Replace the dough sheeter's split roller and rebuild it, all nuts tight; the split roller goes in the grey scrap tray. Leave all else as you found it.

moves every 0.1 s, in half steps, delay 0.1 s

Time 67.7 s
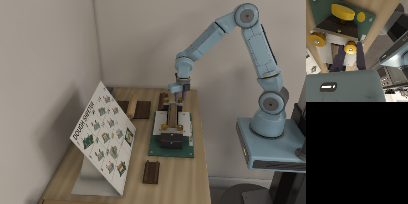C530 R534665543500600500586500551029e597561542

R489492509500392497500e500512541
R492490506499420499500e502510534
R496496504499462499500
hold
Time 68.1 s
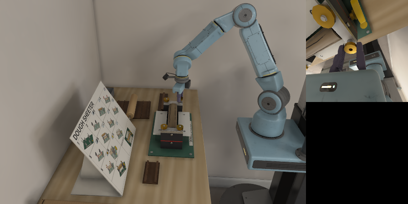C530 R532664544500600500535500594029e598563550

hold
hold
R504476498500544500500
R511456499501586501500
R515458511503604503500
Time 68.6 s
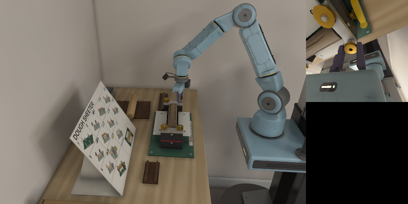C530 R532662544501600500546500589029e599563549

R517474526501606501500
R517486540499606501500
R521494549500608503500
R518500552501608501500
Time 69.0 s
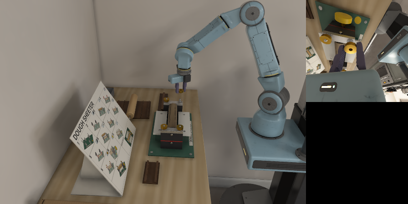C530 R536656549500600500596500529029e604559543

R515502549500606500500
R512504549500608500500
R509510549503606500500
R505524545503608500500
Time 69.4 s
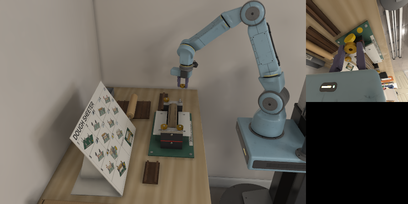C530 R539656561500600500586500450029e605558542

R502536540500604500500
R500556535500604500500
R496574529501600501500
R494592516501590501500
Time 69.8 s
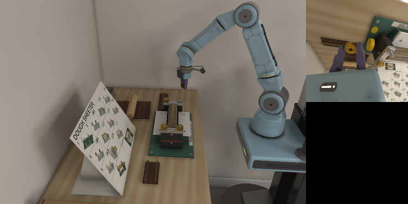C530 R540665570500600500523500403029e598561544

R492602506501578501500
R492594503501564499500
R494574503500550500500
R497548503501530501500
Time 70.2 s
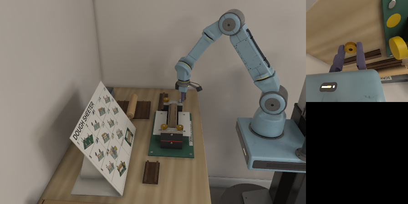C530 R539686572501600500463500407029e584570547

R500528500
R499514499
R500510500
hold
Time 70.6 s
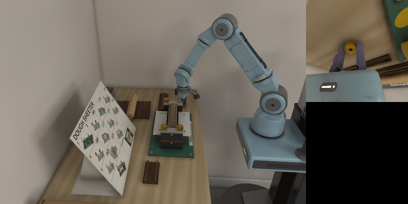C530 R538694572500600500451500413029e579575548

hold
R500500500
R500504500
R500510500
R500500500
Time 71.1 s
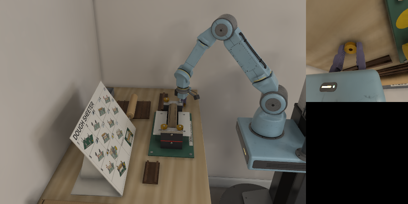C530 R538694572500600501451500413029e578575548

hold
hold
hold
hold
hold
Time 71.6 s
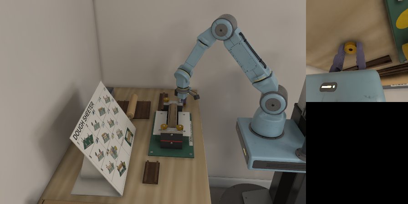C530 R538694572500600500451500413029e578575548

R500500500500500500511
hold
hold
hold
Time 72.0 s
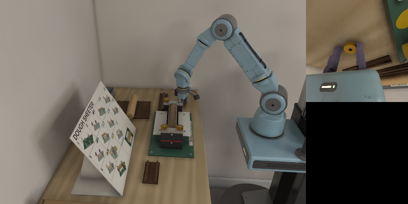C530 R538694572500600500451500413040e578575548

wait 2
R496466499500524500500
R490430499500550500500
R487408502500576500500
R489404509500596500500
